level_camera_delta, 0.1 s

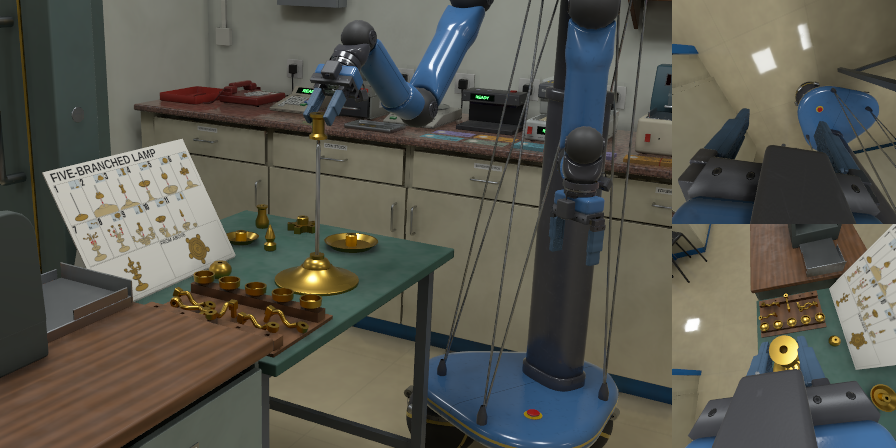R -29 310 1834, -37 67 -65, -87 -1 49, 37. L 500 567 1743, 0 100 0, -50 0 87, 94. Base. Camera 673, 1 28 96, 100 -2 0

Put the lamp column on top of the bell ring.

R501505500500500500490 L500500500 B500500500
